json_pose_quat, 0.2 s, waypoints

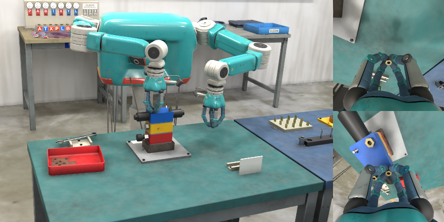R 509 -38 179, 0 -1 -100, 50 -86 1, 9, tips 0 -11 123, 11 0 123, 0 11 123, -10 0 123. L 486 200 104, -1 2 -100, -100 9 1, 8, tips 0 11 122, 11 0 123, 0 -10 123, -11 0 123. Base. Camera 1977 -307 707, -92 20 -34, 19 98 5
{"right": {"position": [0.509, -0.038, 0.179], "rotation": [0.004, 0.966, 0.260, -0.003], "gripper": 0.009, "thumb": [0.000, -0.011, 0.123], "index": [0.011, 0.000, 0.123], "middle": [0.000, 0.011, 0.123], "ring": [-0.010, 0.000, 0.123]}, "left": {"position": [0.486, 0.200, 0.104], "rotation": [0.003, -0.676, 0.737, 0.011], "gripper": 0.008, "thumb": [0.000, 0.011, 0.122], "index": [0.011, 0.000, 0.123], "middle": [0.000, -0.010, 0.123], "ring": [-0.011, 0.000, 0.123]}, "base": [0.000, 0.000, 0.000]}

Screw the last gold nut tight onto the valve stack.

{"right": {"position": [0.510, -0.038, 0.180], "rotation": [0.005, 1.000, -0.003, -0.001], "gripper": 0.000, "thumb": [0.000, 0.001, 0.115], "index": [-0.008, 0.000, 0.111], "middle": [0.000, -0.008, 0.111], "ring": [0.009, 0.000, 0.111]}, "left": {"position": [0.461, 0.200, 0.160], "rotation": [0.001, -0.663, 0.749, 0.012], "gripper": 0.000, "thumb": [0.000, -0.003, 0.114], "index": [-0.007, 0.004, 0.112], "middle": [-0.001, 0.006, 0.114], "ring": [0.007, 0.004, 0.112]}}
